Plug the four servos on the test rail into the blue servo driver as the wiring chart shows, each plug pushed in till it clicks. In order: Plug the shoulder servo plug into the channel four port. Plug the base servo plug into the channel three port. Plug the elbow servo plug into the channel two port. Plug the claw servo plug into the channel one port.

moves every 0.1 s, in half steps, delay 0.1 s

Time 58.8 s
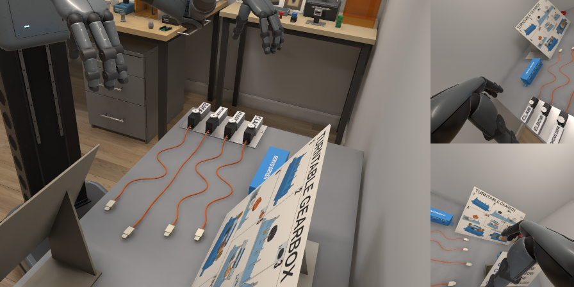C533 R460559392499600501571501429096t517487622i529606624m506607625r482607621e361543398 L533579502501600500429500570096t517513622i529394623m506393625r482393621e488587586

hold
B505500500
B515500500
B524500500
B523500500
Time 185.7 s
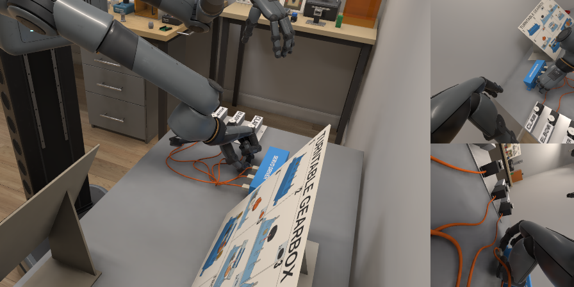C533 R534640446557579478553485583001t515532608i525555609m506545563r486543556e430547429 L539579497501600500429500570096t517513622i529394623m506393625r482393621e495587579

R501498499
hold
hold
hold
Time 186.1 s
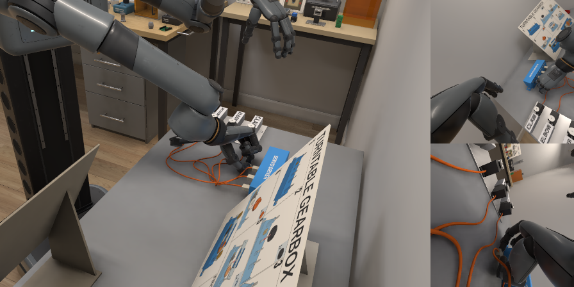C533 R534640446557579478553485583001t515532608i525555609m506545563r486543557e430547429 L539579496501600500429500570096t517513622i529394623m506393625r482393621e495587579

hold
Rt505516492i499486491m500500501
Rt504510495i500494495m500499504r500498504
Rt503501499i500504499m500499508r500499505
Rt503498500i501508500m500501507r500498507
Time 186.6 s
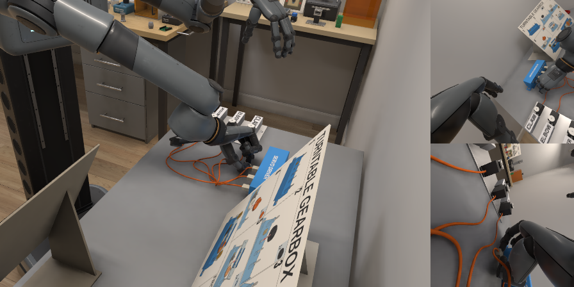C533 R534640446557579478553485583001t516533608i525557608m506544569r487542561e430547429 L539579496501600500429500570096t517513622i529394623m506393625r482393621e495587579

Rt502497500i501508500m500500506r500499507
Rm500499504
Ri500501500m500499503
hold
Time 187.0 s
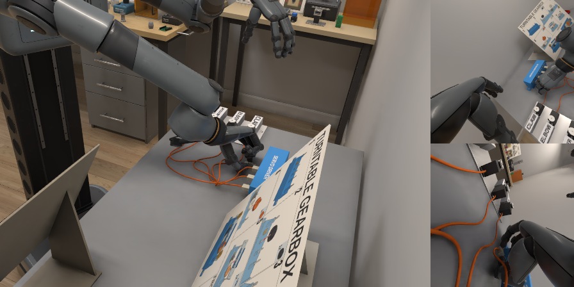C533 R534640446557579478553485583007t518530608i525563609m506544575r487540567e430547429 L539579496501600500429500570096t517513622i529394623m506393625r482393621e495587579

hold
hold
R496500501
R493502501
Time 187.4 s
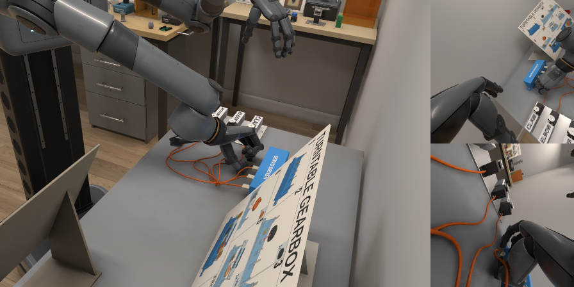C533 R534640446557579478553485583007t518530608i525563609m506544575r487541567e430546429 L539579496501600500429500570096t517513622i529394623m506393625r482393621e495587579

R493502501
R494502503
hold
R499500501
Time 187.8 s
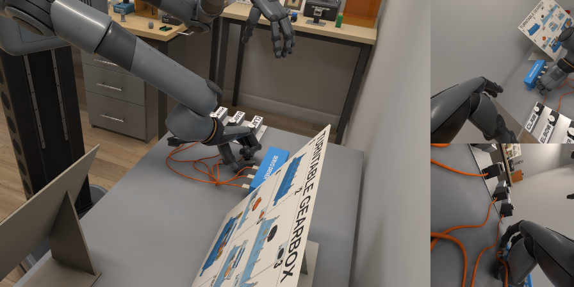C533 R533641446557579478553485583007t518530608i525563609m506544575r487541567e429547428 L539579496501600500429500570096t517513622i529394623m506393625r482393621e495587579

hold
hold
hold
hold
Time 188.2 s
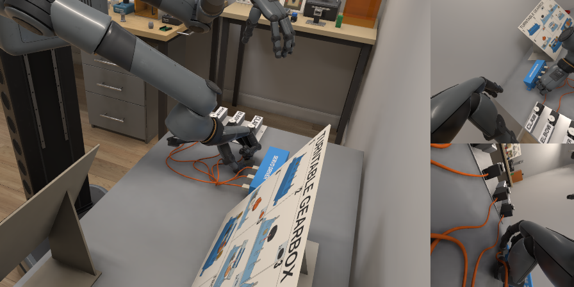C533 R533641446557579478553485583007t518530608i525563609m506544575r487541567e429547428 L539579496501600500429500570096t517513622i529394623m506393625r482393621e495587579

hold
hold
hold
hold
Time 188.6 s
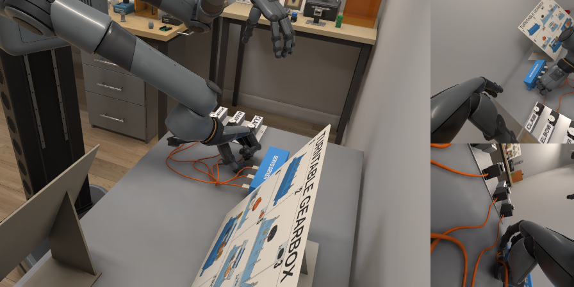C533 R533641446557579478553485583007t518530608i525563609m506544575r487541567e429547428 L539579496501600500429500570096t517513622i529394623m506393625r482393621e495587579

hold
R499486501t500499500i500501500
R497470500t500497500i501503500
R494456500
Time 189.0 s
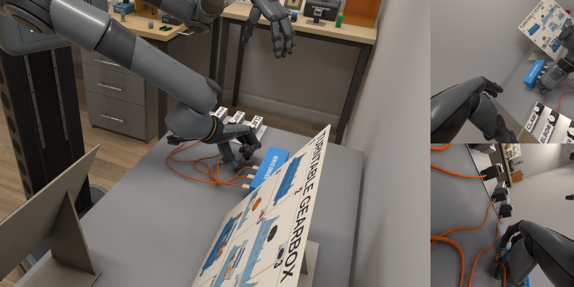C533 R532636446557579478553485583010t517528608i526565609m506544575r487541567e429544427 L539579496501600500429500570096t517513622i529394623m506393625r482393621e495587579

R491452503
R494462503i500501500
R499480501
R500492500
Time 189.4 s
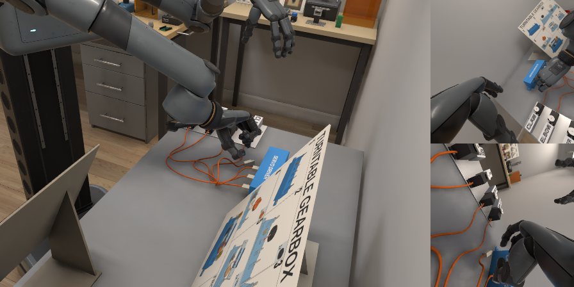C533 R531629447557579478553485583011t517527608i526566609m506544575r487541567e427536426 L539579496501600500429500570096t517513622i529394623m506393625r482393621e495587579

hold
hold
hold
hold
R506518500499496499500
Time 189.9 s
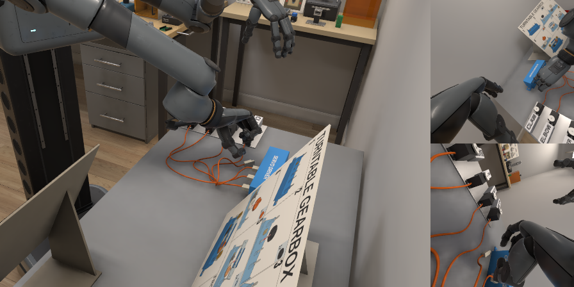C533 R531629447557579478553485583011t517527608i526566609m506544575r487541567e427536426 L539579496501600500429500570096t517513622i529394623m506393625r482393621e495587579

R513534502499492496500
R514540503499492496500
R513536502499492496500
R507522502
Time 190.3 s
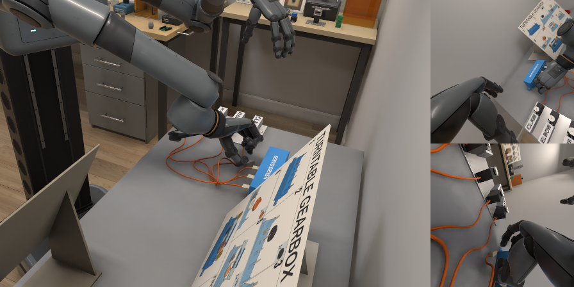C533 R534637447560577480548485587011t517527608i526566609m506544575r487541567e429545428 L539579496501600500429500570096t517513622i529394623m506393625r482393621e495587579

hold
hold
hold
hold
R501502499499500499500
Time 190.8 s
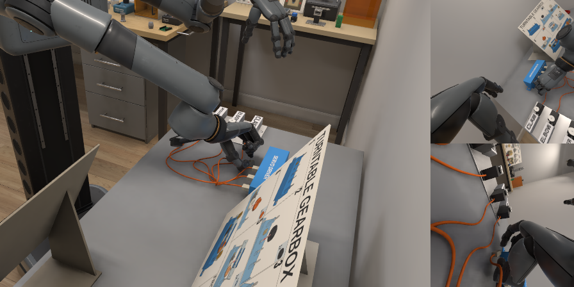C533 R535638447561577481547484587012t518527608i526566609m506544575r487541567e429547428 L539579496501600500429500570096t517513622i529394623m506393625r482393621e495587579

R501504499
R500506500
R500508500
R500508500
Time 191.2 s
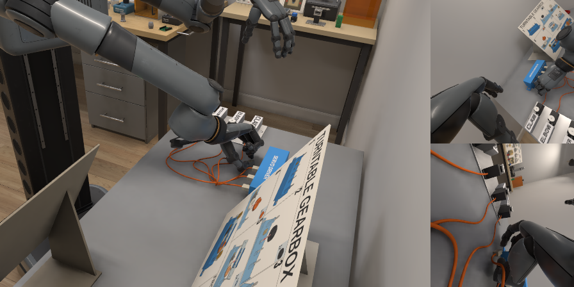C533 R535639447561576480547485587012t518527608i526566609m506544575r487541567e429548428 L539579496501600500429500570096t517513622i529394623m506393625r482393621e495587579

R500508500
R500506500
R500506500
R500506500
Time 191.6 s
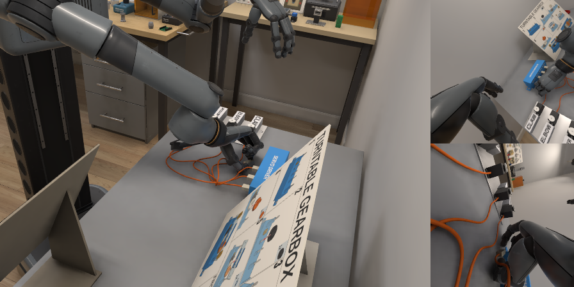C533 R535641447561576480547485587012t518527608i526566609m506544575r487541567e429549428 L539579496501600500429500570096t517513622i529394623m506393625r482393621e495587579

R500506500
R500508500
R500500500
hold
